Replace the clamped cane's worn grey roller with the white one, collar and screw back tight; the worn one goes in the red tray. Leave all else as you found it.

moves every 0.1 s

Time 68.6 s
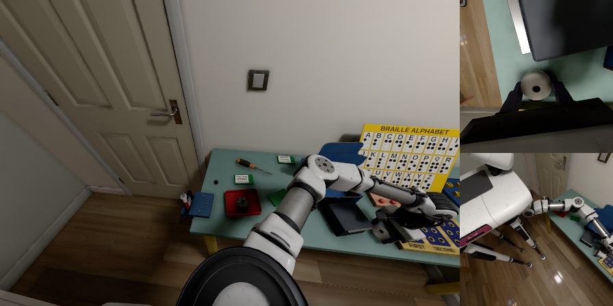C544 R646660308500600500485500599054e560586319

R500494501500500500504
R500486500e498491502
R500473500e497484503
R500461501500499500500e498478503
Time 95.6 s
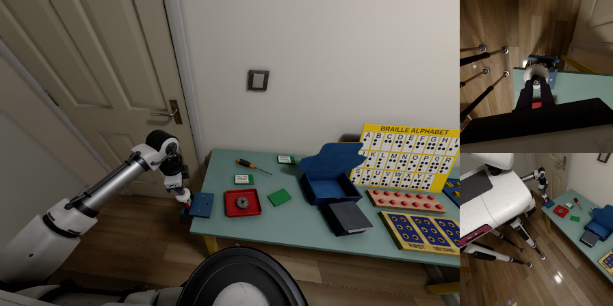C544 R453625329500600500471500596016e413578250

R500500500500442500500e500494499
R500500500500442500500
R500500500499442500500e500490499
R500500500499442500500
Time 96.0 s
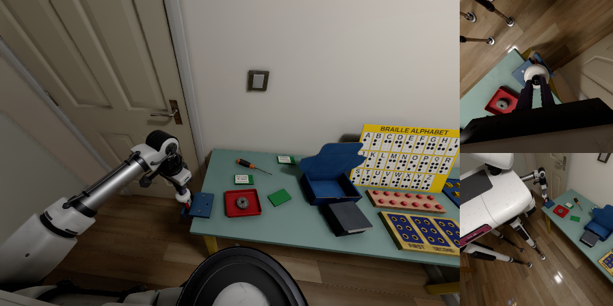C544 R453625329500600500410500544016e413575250

R500499500500442500500
R500499500500443500500e500491497
R500500500500443500500
R499500500500442501500
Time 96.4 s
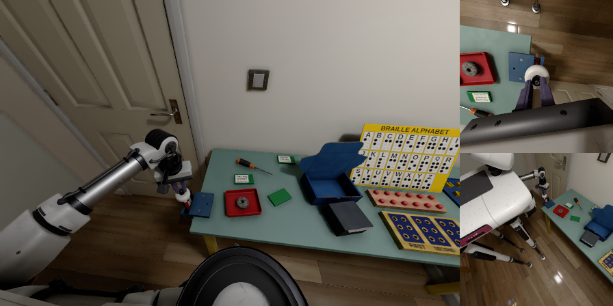C544 R453624329500600500406500465016e413571250

R500500500500442500500e501491499
R500500500500442500500
R500500500500442500500e502488501
R500500500500442500500
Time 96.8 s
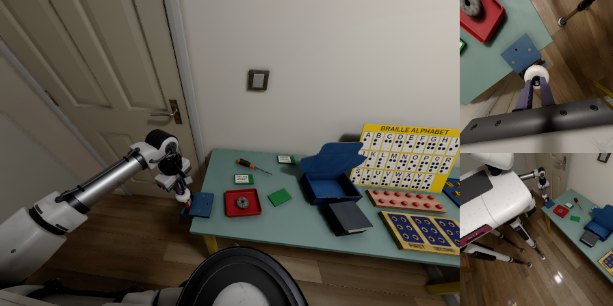C544 R453625329500600500462500408016e413567249

R500500500500443500500e502489500
R500501500500443500500
R500502500500446500500e502490500
R500501500500464500500
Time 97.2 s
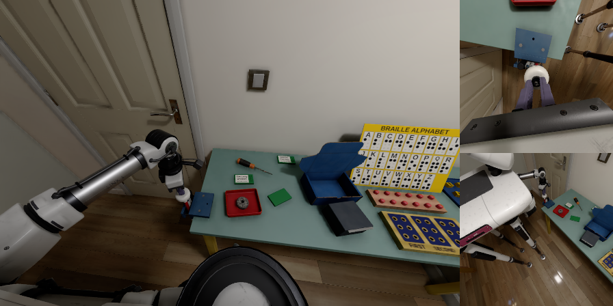C544 R453625329500600500539500408016e414563249

hold
R500500500
hold
R500500500500500500484
R500500500500501500500
